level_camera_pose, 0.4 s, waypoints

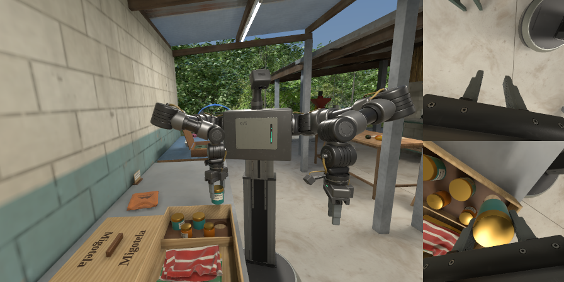R 5 424 877, -1 100 0, 71 1 71, 59. L 381 390 594, 0 100 0, 29 0 96, 38. Base. Camera 602, -1 19 98, 100 5 0
R501606469499600500571501571059 L595597399500600500529500596038 B500500500

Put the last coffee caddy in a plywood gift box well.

R503614465499600500571501571049 L595598398
